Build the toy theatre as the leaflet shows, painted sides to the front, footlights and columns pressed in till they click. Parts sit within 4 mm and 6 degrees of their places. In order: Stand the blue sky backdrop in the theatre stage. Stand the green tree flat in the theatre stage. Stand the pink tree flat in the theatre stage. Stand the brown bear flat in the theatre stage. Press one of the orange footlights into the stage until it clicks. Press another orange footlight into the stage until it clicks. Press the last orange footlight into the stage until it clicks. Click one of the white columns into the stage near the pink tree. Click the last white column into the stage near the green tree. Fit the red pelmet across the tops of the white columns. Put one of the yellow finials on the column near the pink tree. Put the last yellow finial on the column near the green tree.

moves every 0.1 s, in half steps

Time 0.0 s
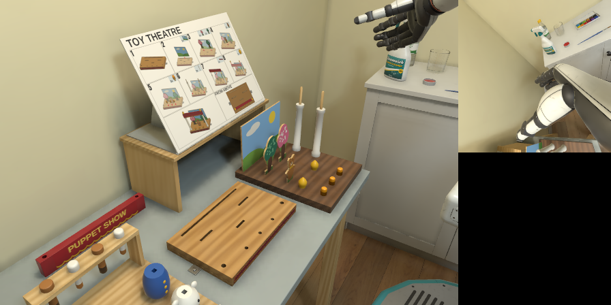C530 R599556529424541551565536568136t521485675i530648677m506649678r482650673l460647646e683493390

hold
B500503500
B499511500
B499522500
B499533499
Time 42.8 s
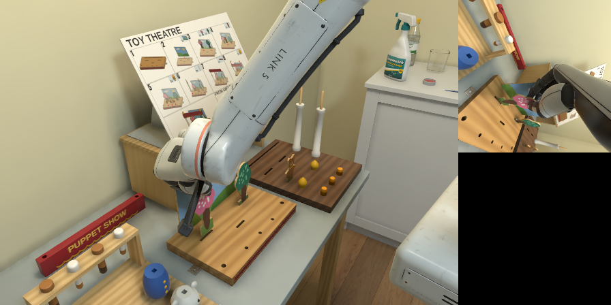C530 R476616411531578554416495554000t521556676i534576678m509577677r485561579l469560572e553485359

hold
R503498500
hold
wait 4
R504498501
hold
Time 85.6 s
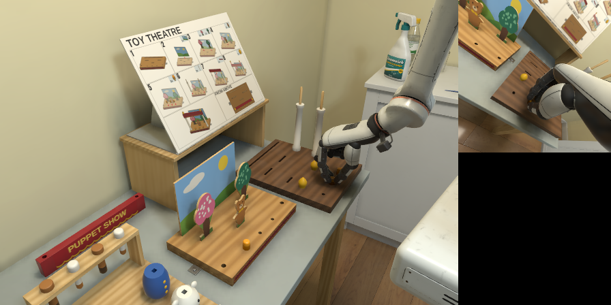C530 R566646463499600509419494558003t521553676i534576678m508580678r486558585l470557577e600485412

R500494500r500501496l500501497
R500486500
R500472497t500510497r499501497l500501497
R499458499
R490452496500502500500r499502498l500501499
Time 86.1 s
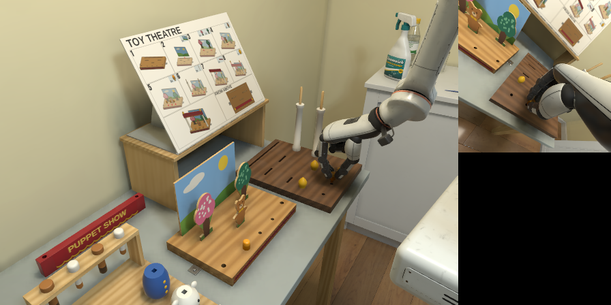C530 R565640462499600509419494558003t521553676i534576678m508580677r486559581l469559573e601481407

R480456493500508500500t501511497m500494498
R465468488501514501500t501513496i499495498m500493497r500502499
R454480483501518501500t501514496m500492497
R446492476500522500500t501515495i498494497
R445498472500522500500i498494498m500491496
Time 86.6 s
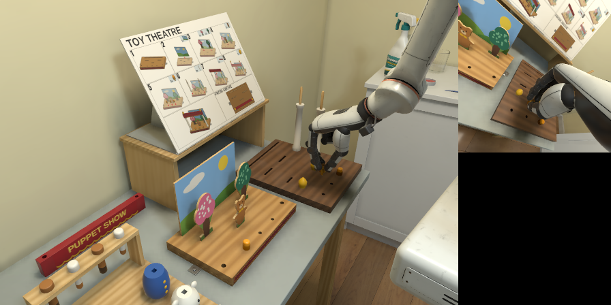C530 R555633459500600509428493569002t521554676i534576677m509580678r486561580l469559572e595476396

R446502470501522501500
R448502472501522501500
R448500472501522499500
R449500467500524500500
R451500464501524501500
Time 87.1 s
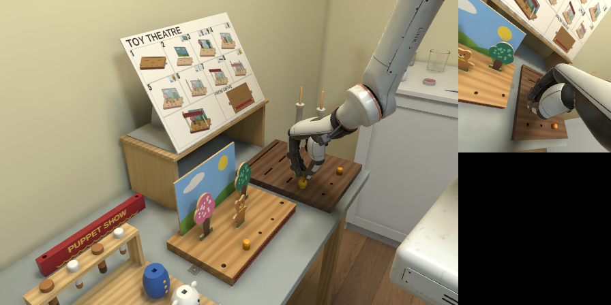C530 R541634451502600510445493583002t521554676i533576678m509580678r486561580l469559572e584475390

R453502463501524501500
R453502460501524501500
R454502458501524499500
R453500457501524499500
R448502453500526500500
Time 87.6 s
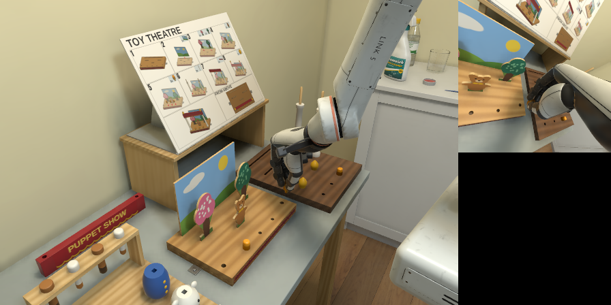C530 R528634440504599511465491593002t521554676i533576678m509580678r486561580l469559572e573477382

R448502447500530500500
R449502443500530500500
R451502434500532500500
R457504429499534501500
R464510430499530501500
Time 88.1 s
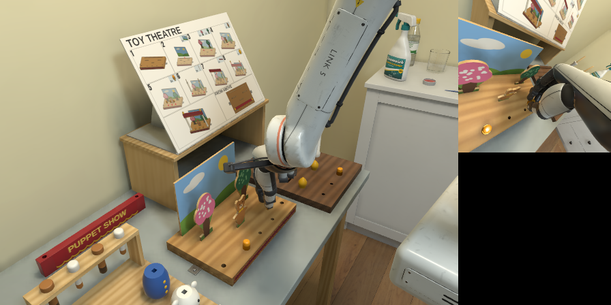C530 R514635423506599510495490599002t521554676i533576678m509580678r486561580l469559572e560481372

R470516438499526499500
R481520456497518497500
R489520474496510499500
R497514492497504500500
hold
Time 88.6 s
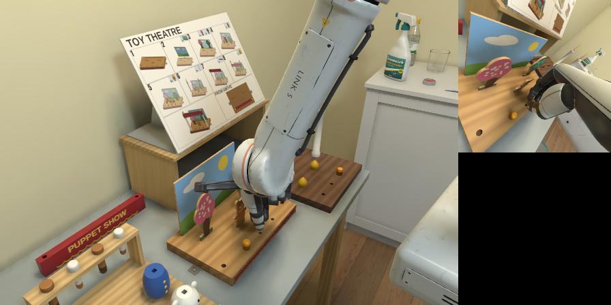C530 R509639412508599509509491599002t521554676i533576678m509580678r486561580l469559572e551486366

R501500501t500512496i499496498
Rt500510497i499497499m499492496
hold
Ri499497499
hold
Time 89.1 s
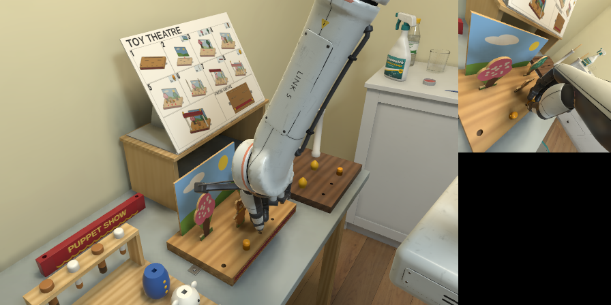C530 R509640413508599508509491599003t521554676i533576678m508580678r486561580l469559572e551486367

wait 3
R504498501
hold
R504498501
hold
hold
R501500501
R501502501
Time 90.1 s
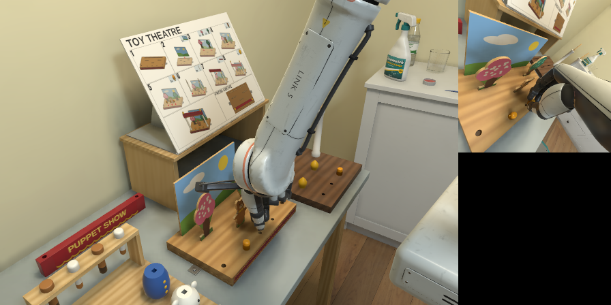C530 R509640413508599508509491599003t521554676i533576678m508580678r486561580l469559572e552486367

R503506503
R501508501
R501510501
R503510500
R503508500
